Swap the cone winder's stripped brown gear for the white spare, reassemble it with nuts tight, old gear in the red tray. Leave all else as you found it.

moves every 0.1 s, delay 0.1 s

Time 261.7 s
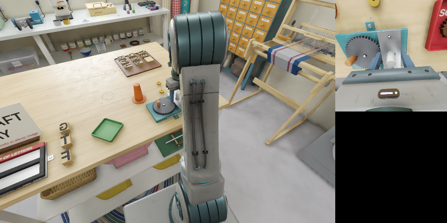C547 R511634396500600500587500548055e510532323 E477547

hold
R499498501
R499491501
R497484504500494500500
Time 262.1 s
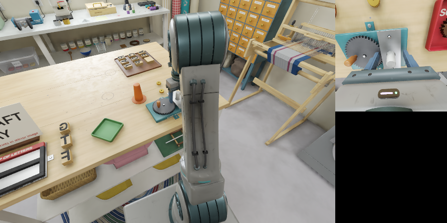C547 R511634395500600500587500548068e510532322 E477547

R492480511500479500500
R485482519500463500472
R477489528499451500500
R472497534499446500500
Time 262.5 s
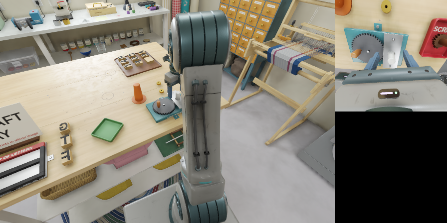C547 R508626399500600500571500570066e511532322 E477547

R469503536500445500500
R470506535500445500500
R472511533500444500500
R477518528500444500500
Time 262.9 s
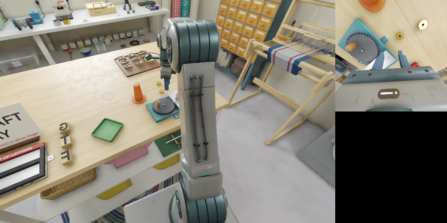C547 R496626412500600500503500600040e510539334 E477547

R485524518500445500500
R492524509500451500500
R497521504500464501500e506498499
R499515502501478501500e505494494
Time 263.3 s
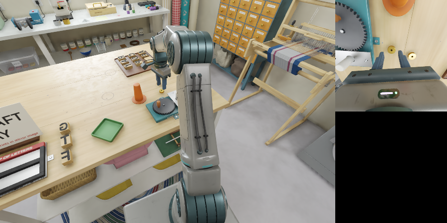C547 R490633420501600499439501579040e511547344 E477547

R500508501501490500500
R500504501
hold
hold
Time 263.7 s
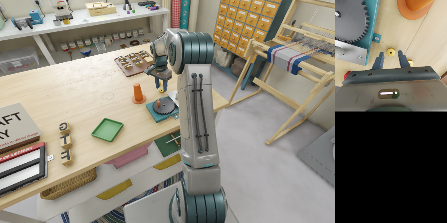C547 R490637420500600500419500559040e512548344 E477547

R500506501
R500511501
R500514501
R499512501499500500500
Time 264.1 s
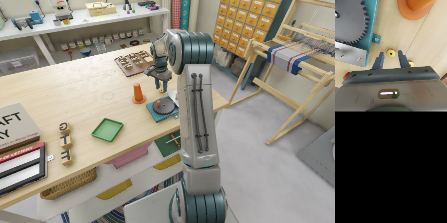C547 R490639420500600500420500559040e512548345 E477547

hold
hold
hold
R500502501500500500460
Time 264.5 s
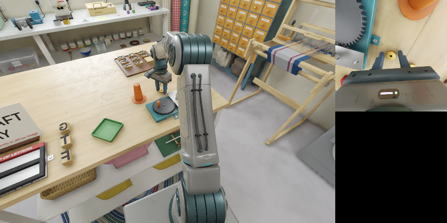C547 R489642420500600500420501559040e512549346 E477547

hold
hold
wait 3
R500494502
R500485501
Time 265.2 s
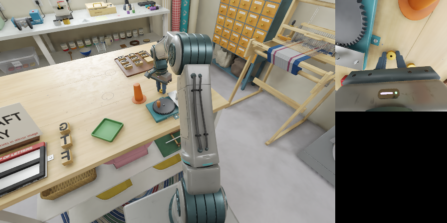C547 R489642420500600500420500559026e512549346 E477547

R500474500
R501469498500499500500
R504466496500498500500
R507466493500498500500
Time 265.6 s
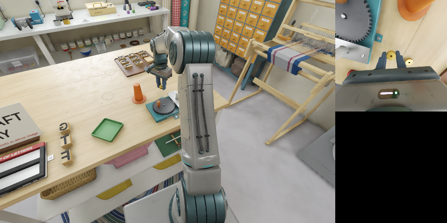C547 R490633419500600500419500559026e512546343 E477547

R510467488500498500500
R513468484499498500500
R517471479499498500500
R520475474499498500500
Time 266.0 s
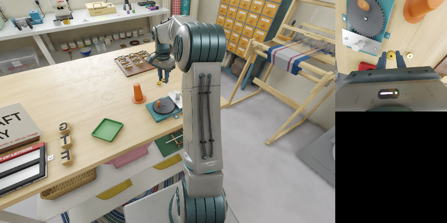C547 R494618414500600500418500557026e515539335 E477547

R525480468500498500500
R528485464500498500500
R530491461
R530497461499498500500
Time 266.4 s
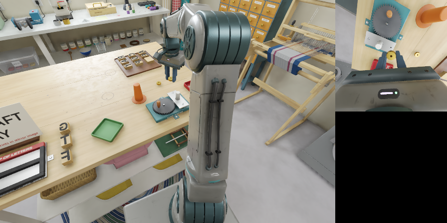C547 R502610403500600500416500554026e519531320 E477547

R528507464
R524518470499498500500
R514528483499498500500
R506534494500498500500
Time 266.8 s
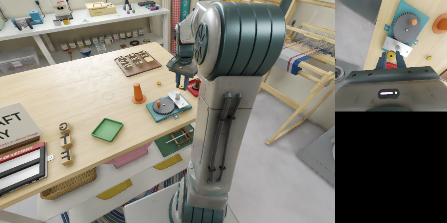C547 R515611386500600500415500552026e521525307 E477547

R501534500500498499500
R500531501500498500500
R499523501500498500500
R500517501
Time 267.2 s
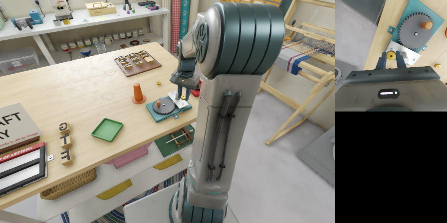C547 R517624384500600500413500550026e522526309 E477547

R499509502500499500500
hold
hold
R500501501
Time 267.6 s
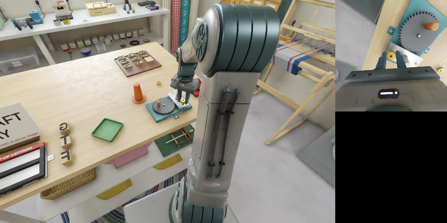C547 R517628384500600500412500548026e522527312 E477547

hold
R500502501
R500503500
R500505500
R500506501
R500507502
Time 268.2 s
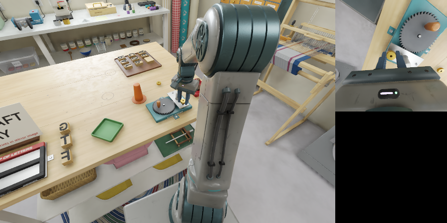C547 R517629384500600500412500548026e522527312 E477547

R499507501
R499507501
hold
hold
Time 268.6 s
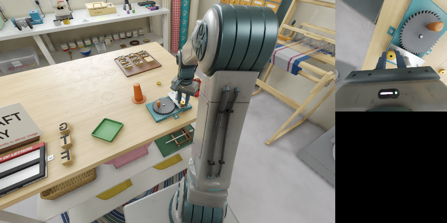C547 R517631384500600500412500548026e522527313 E477547

R499502501500523500500
R499502501500546500500
R499502501500558500500
R499502501500559500500
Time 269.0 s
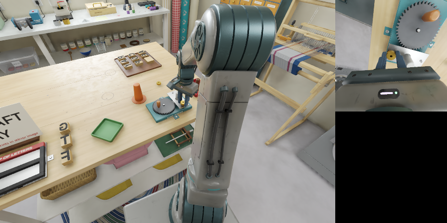C547 R517631384500600500431500572026e521527313 E477547

R499502501500559500500
R499502501500559500500
R499502501500559500500
R499502501500560499500
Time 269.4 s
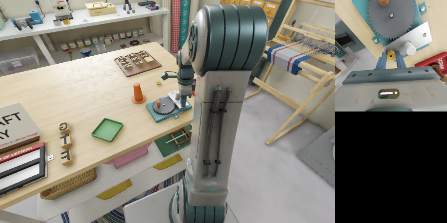C547 R517631384500600500507500600026e519527313 E477547

R499502501500560499500
R499502501500559500500
R499502501500559500500
R499502501500559500500
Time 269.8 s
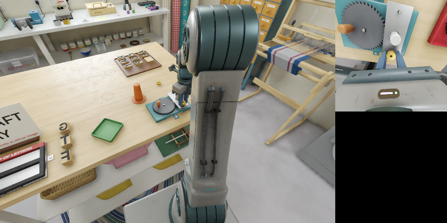C547 R517631384500600500579500562026e516527313 E477547

R500502501500559500500
R500502501500559500500
R500502501500559500500
R499502501500559500500
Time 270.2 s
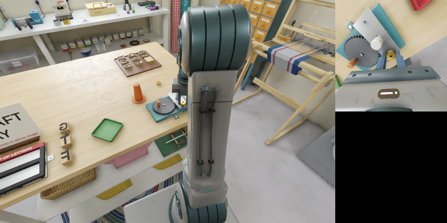C547 R517631385500600500599500484026e514528313 E477547

R499502501500559499500
R499502501500560499500
R499502501500560500500
R499502501500559500500
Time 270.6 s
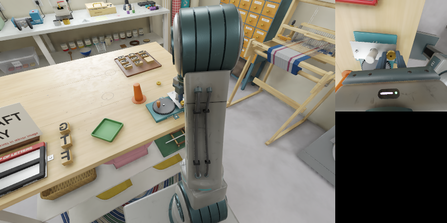C547 R517631385500600500554500416026e511528313 E477547

R499502501500559500500
R499502501500559500500
R499502501500559500500
R499502501500559500500
